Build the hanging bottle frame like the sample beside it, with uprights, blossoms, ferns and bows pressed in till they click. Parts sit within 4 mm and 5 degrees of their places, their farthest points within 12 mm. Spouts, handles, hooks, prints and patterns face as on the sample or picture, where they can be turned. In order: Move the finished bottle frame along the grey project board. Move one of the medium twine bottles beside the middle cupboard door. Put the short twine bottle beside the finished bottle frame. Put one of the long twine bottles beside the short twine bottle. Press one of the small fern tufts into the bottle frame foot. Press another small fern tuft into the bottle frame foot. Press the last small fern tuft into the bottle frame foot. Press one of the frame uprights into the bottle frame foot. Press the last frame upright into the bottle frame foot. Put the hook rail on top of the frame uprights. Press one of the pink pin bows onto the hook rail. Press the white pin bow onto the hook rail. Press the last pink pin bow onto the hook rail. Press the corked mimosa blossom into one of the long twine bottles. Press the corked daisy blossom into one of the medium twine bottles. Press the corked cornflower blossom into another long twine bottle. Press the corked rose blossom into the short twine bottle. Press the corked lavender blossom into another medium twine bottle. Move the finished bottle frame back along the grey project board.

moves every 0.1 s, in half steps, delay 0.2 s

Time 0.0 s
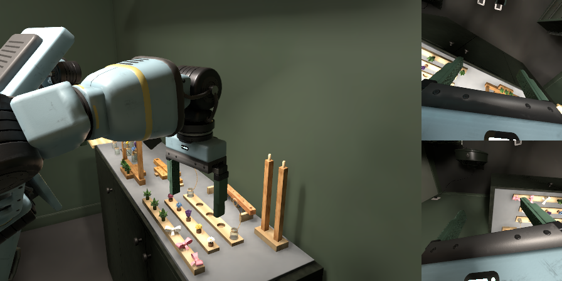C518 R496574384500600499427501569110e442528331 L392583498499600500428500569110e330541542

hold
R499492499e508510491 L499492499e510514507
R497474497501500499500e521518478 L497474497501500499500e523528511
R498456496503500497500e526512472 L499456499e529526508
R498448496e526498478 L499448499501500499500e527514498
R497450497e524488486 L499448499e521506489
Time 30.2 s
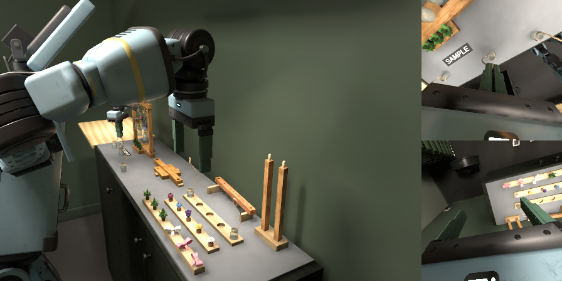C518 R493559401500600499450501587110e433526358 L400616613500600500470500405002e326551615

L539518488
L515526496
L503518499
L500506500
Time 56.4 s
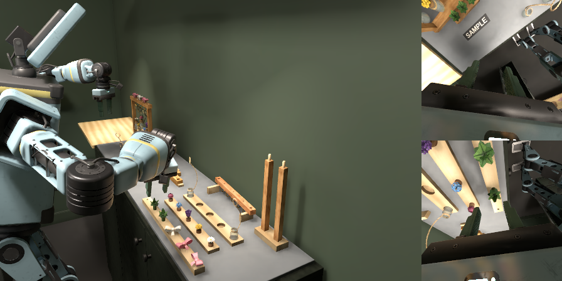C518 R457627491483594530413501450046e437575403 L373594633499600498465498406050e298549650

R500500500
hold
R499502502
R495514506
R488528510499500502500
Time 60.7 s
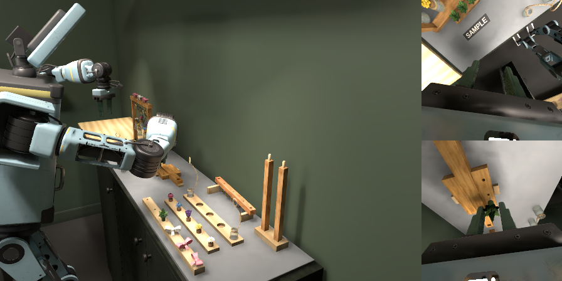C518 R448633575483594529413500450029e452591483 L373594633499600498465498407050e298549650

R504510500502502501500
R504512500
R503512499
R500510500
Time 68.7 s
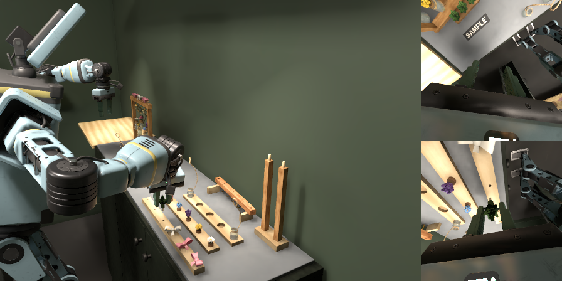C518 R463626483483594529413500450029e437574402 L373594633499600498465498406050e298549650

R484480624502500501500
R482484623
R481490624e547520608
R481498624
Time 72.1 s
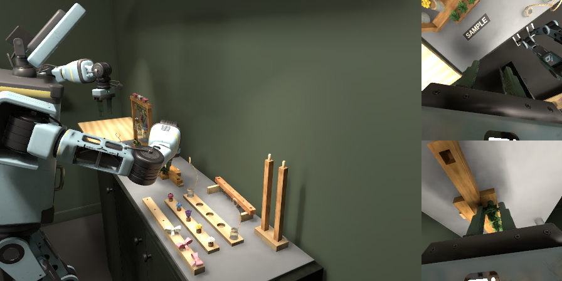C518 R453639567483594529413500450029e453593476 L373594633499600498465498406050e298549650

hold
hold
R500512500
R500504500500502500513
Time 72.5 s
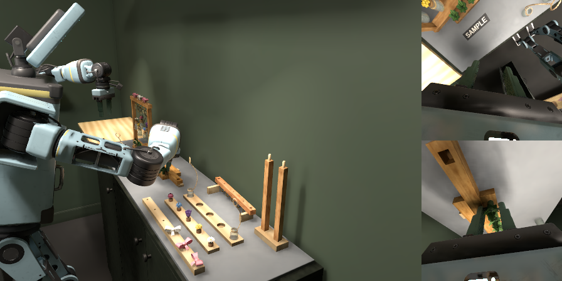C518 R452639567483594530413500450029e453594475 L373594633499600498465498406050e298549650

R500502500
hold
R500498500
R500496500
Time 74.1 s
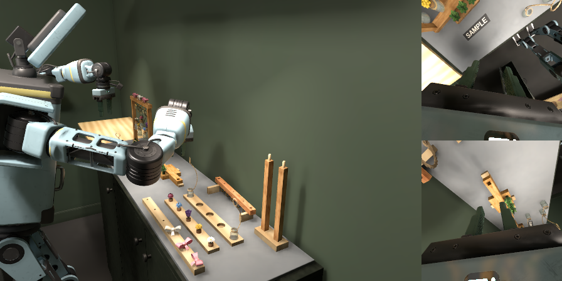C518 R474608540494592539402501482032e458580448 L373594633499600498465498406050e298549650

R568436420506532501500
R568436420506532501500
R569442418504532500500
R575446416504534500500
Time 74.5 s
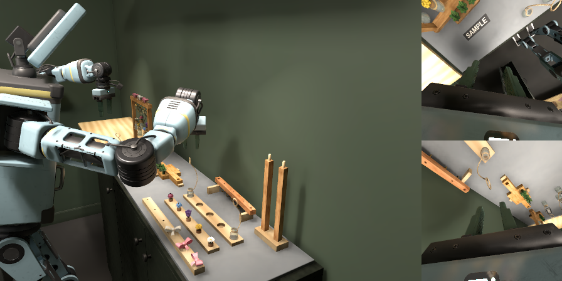C518 R489594522504589545400501506032e456574434 L373594633499600498465498406050e298549650

R576456413504534500500
R577464411505532498500
R578470409506532496500
R579476407506532496500e485482466
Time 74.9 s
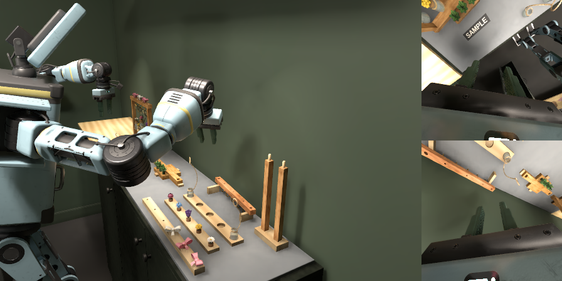C518 R505583503516588546405501531032e453570426 L373594633499600498465498406050e298549650

R580480406505532498500
R580480406504534497500
R579478407504534495500
R577480406504532495500
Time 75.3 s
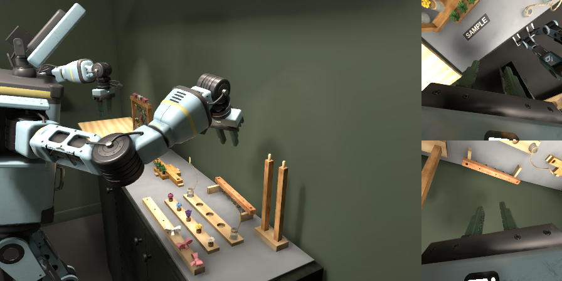C518 R523578482529585544416501554032e451566420 L373594633499600498465498406050e298549650

R571482415504528497500
R559484429504524497500
R544488450504518497500
R528494469501512498500
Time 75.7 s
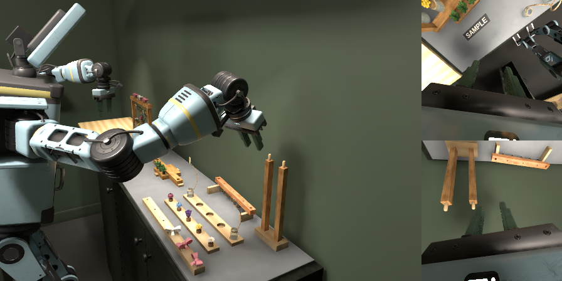C518 R538574463540583540429500571032e451563421 L373594633499600498465498406050e298549650

R514496485
hold
hold
hold
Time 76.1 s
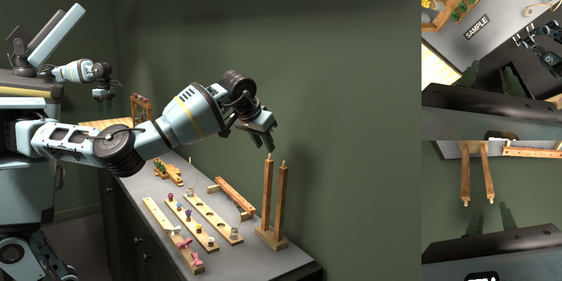C518 R542573459542582538433500574032e452562422 L373594633499600498465498406050e298549650

R508512506500496500500
R514524513500490500500
R516530517500488500500
R516530517500490500500
R515528514500494500500
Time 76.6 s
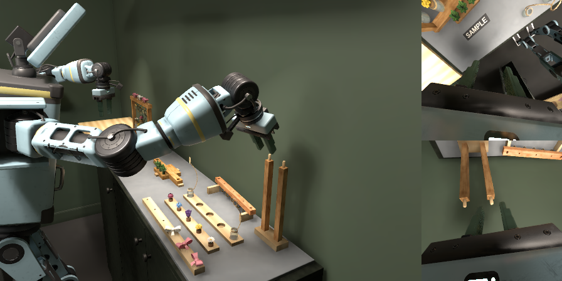C518 R543576461541582540430500571032e453563426 L373594633499600498465498406050e298549650

R512524512
R505514507
hold
hold
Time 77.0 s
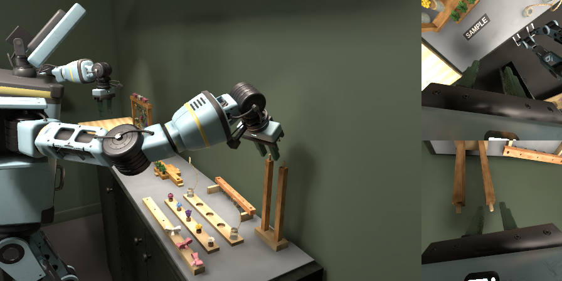C518 R546581463539582542427500568032e455564429 L373594633499600498465498406050e298549650

hold
R500500500500500500468
hold
hold
hold
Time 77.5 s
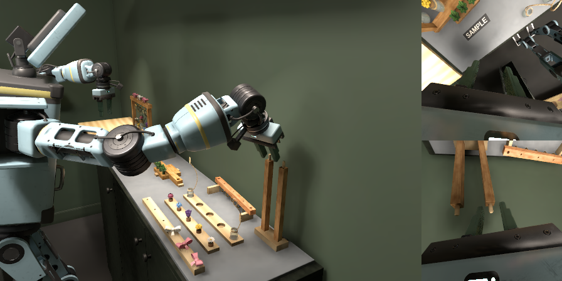C518 R546581463539582542427500568018e455564429 L373594633499600498465498406050e298549650

hold
hold
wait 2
R500486500
R500470500
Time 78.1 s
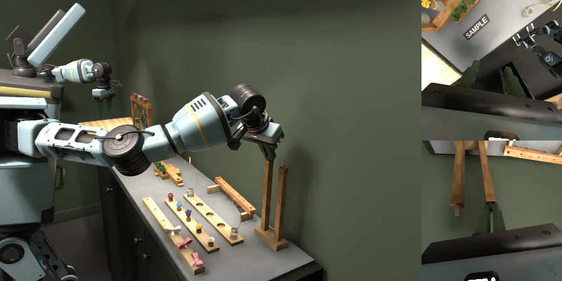C518 R546581463539582541427501568007e455564429 L373594633499600498465498406050e298549650

R499456502
R497452505e504468511
R484454519
R467460540
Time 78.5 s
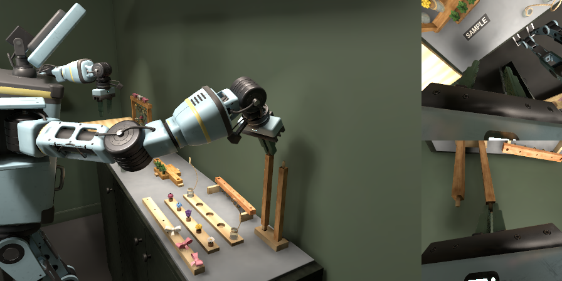C518 R546574464539582542427500568007e456559431 L373594633499600498465498406050e298549650

R448470566501500498500
R433480587
R424482596502500501500
R422482600e499504502
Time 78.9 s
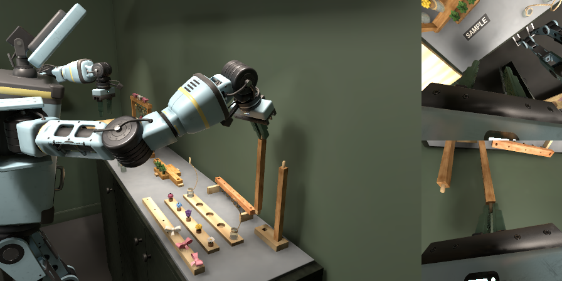C518 R538567475540582541427501569007e454561427 L373594633499600498465498406050e298549650

R422482600e504498511
R421482602e509496522
R421486602
R422482600500502500500
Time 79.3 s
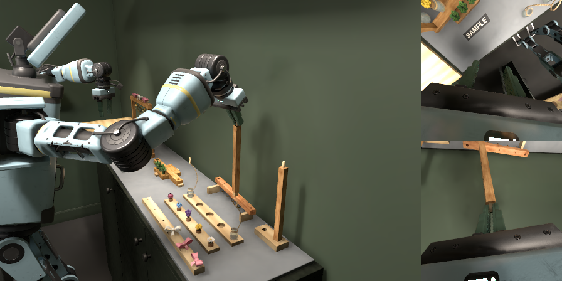C518 R521563496540582542427500569007e455561430 L373594633499600498465498406050e298549650

R422482600
R422484600
R422482600
R422482600502500501500e509478571
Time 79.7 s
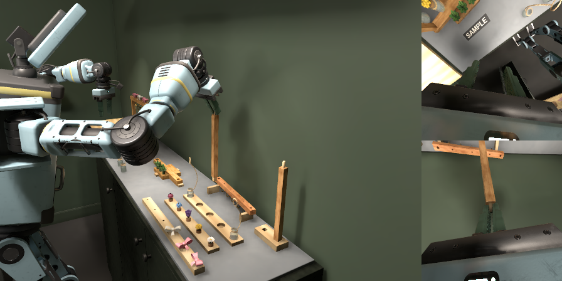C518 R504560519540582541428500570007e459559441 L373594633499600498465498406050e298549650

R422484600e507474577
R422482600
R422488600
R422482600
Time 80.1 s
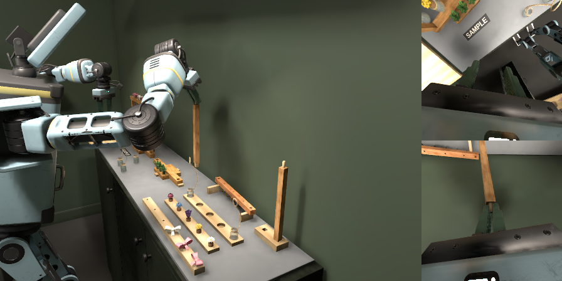C518 R487556541540582541428500570007e460555458 L373594633499600498465498406050e298549650

R420490599
R420498599
R421510597e473480591
R423520598499502502500
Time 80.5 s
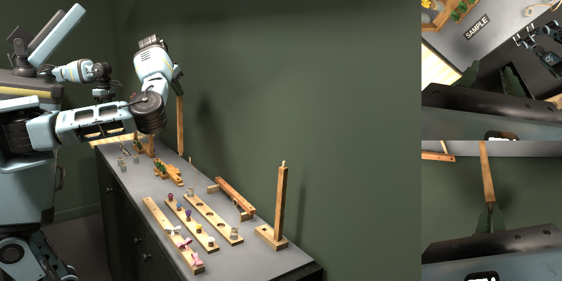C518 R470554563540582541428500570007e457550480 L373594633499600498465498406050e298549650

R424528596
R425536594
R426538591
R432536585
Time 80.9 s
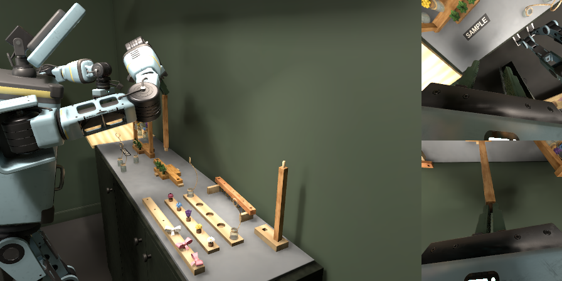C518 R453559584540582540429500571007e449549500 L373594633499600498465498406050e298549650

R449534564
R465534543
R482532522e490510515
R494530508e498510504
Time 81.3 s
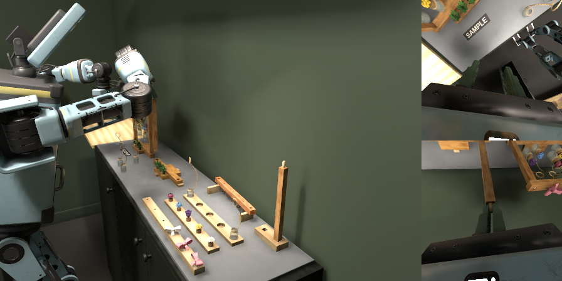C518 R441566601541582540429500571007e440551513 L373594633499600498465498406050e298549650

R499518502e503508499
hold
hold
hold
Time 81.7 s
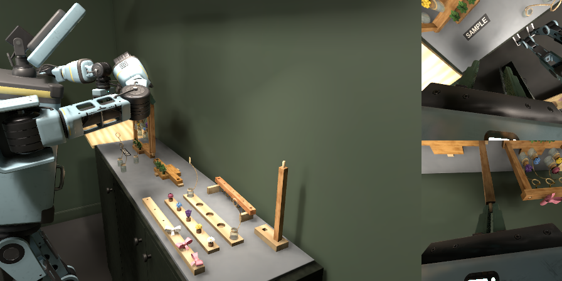C518 R439572603540582541429500570007e440553513 L373594633499600498465498406050e298549650

hold
hold
R504506502
R509514504500498500500
R512518508500496500500
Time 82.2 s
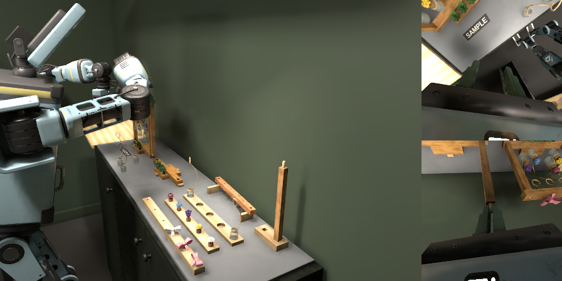C518 R439572603540582541429500570007e440553513 L373594633499600498465498406050e298549650

R512516508500496500500
R510514507
R506512505
R504510506
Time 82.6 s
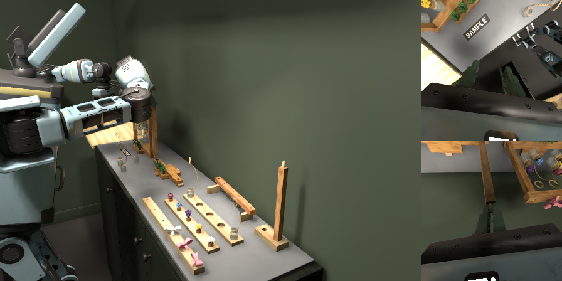C518 R442575605539582541427500569007e441555513 L373594633499600498465498406050e298549650

R504510506
R501510503
R498510499
R499506497
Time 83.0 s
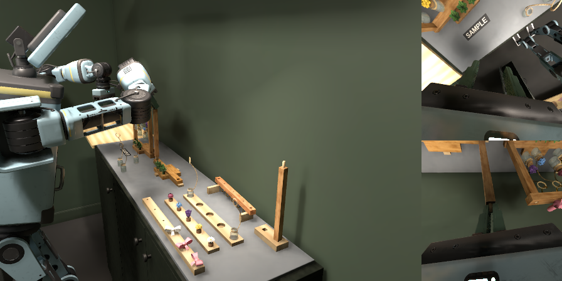C518 R443578606539582541427500569007e441556513 L373594633499600498465498406050e298549650

hold
hold
hold
R500506500
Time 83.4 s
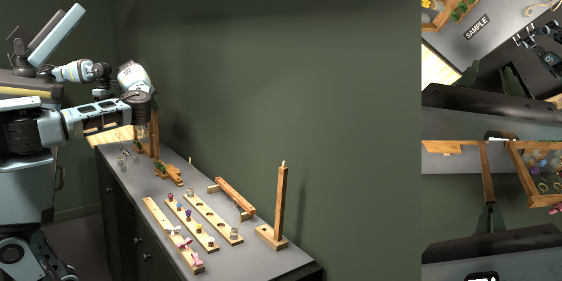C518 R442579606540582542427500569007e441557513 L373594633499600498465498406050e298549650

R500512500
R500514500
R500514500
R500514500
R500518500
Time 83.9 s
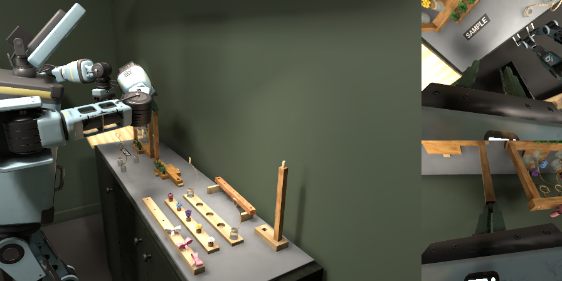C518 R442581606539582542427500569007e441558513 L373594633499600498465498406050e298549650

hold
hold
hold
R505518498
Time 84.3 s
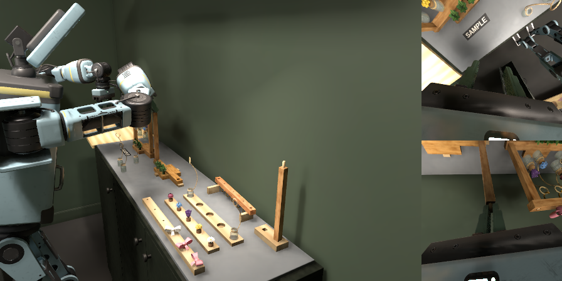C518 R442581605540581542427500568007e441559513 L373594633499600498465498406050e298549650

R505516498
R502510501
R499504502500502500516
R499502502
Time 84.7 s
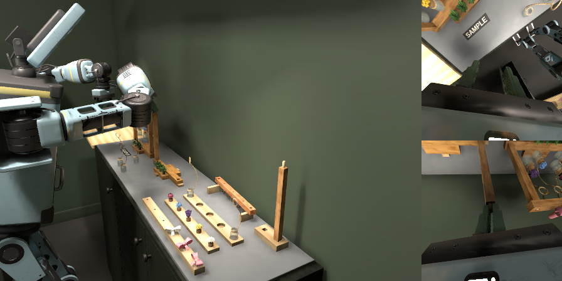C518 R442581606540581542427500568007e441558513 L373594633499600498465498406050e298549650

hold
hold
R498496499
R493486492
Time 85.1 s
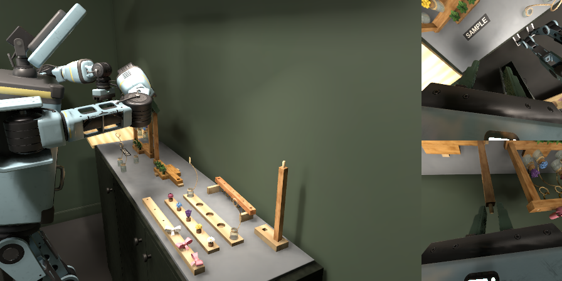C518 R442582606541581542428500569023e441559513 L373594633499600498465498407050e298549650

R488472483500500500509
R487458467
R495450451500502500500e519472471
R526466428499508502500e535482448
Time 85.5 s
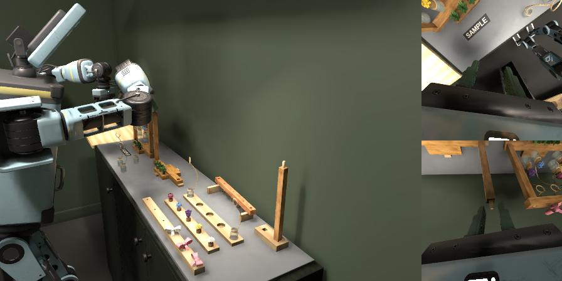C518 R439576602541581542428500569032e442556512 L373594633499600498465498406050e298549650

R560488409499512502500e548502425
R578502400499514502500e552514412
R582502397500514500500e548514408
R580504397500514500500e540514404
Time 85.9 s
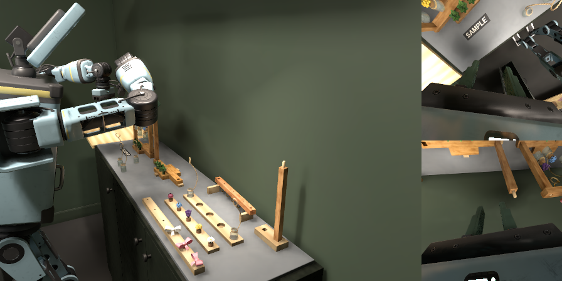C518 R449571584543581539433500574032e452555496 L373594633499600498465498406050e298549650

R579502398500514500500
R580500397498514499500
R580504397497514501500
R582502397499516502500
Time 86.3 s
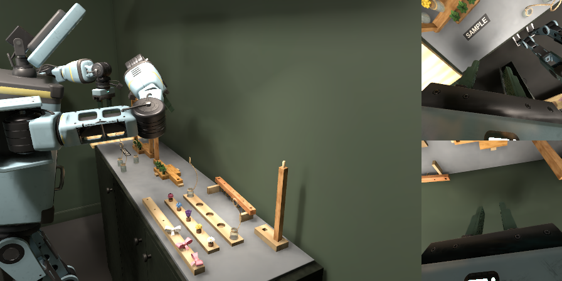C518 R466572561547581534441500581032e459558475 L373594633499600498465498406050e298549650

R580502397500516500500e506506402
R580502397498514499500e498504403
R578502396498514499500e493506410
R579500398500514500500e489506414
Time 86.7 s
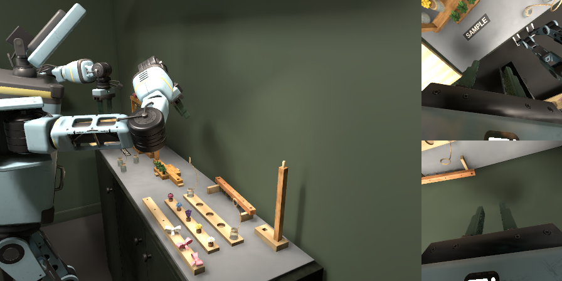C518 R484572538550582529450500587032e460560454 L373594633499600498465498406050e298549650

R579504398500514500500e485508421
R579500398500514500500e482504429
R578500396500514500500
R578502396500514500500
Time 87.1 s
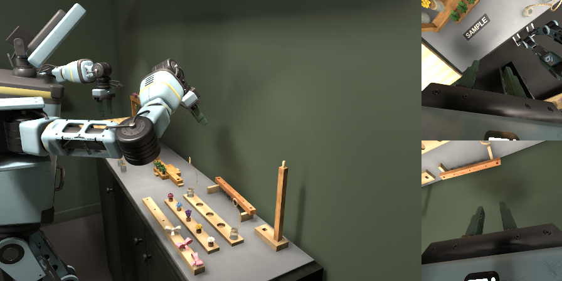C518 R501572515553582524460499592032e457562436 L373594633499600498465498406050e298549650

R578502396498514499500
R578502396498514499500
R577504397500514500500
R577502397500516500500e485494471
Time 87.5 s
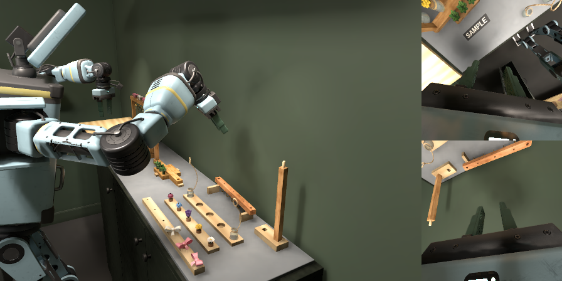C518 R518572492555582518469500595032e453563424 L373594633499600498465498406050e298549650

R577502397500516500500e490490479
R577500397500514500500
R577502397498514499500
R570502407498512499500
